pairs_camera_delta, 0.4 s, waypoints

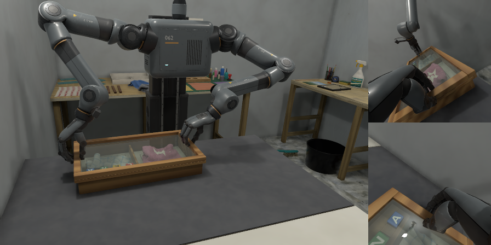R -372 120 952, 15 94 32, -93 24 -29, 16, tips 16 32 124, 25 64 125, 6 65 124, -14 64 121. L 22 72 1113, -23 90 38, 91 7 40, 15, tips 17 -31 123, 25 -62 125, 6 -63 125, -14 -63 121. Base. Camera 541, 4 -93 -36

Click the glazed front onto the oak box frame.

R: position x=-1 y=+7 z=+3 rotation rx=+0.1 ry=+0.2 rz=+0.2 grip=-15 thumb thumb_x=+6 thumb_y=+31 thumb_z=-12 index index_x=-1 index_y=-16 index_z=-6 middle middle_x=+0 middle_y=-7 middle_z=-3 ring ring_x=+0 ring_y=-5 ring_z=-2 | L: position x=+1 y=+8 z=+3 rotation rx=+0.3 ry=-0.1 rz=-0.3 grip=-15 thumb thumb_x=+3 thumb_y=-26 thumb_z=-10 index index_x=-1 index_y=+15 index_z=-5 middle middle_x=+0 middle_y=+9 middle_z=-4 ring ring_x=+0 ring_y=+5 ring_z=-2 | base forward=+0 left=+0 turn_left=+0.0
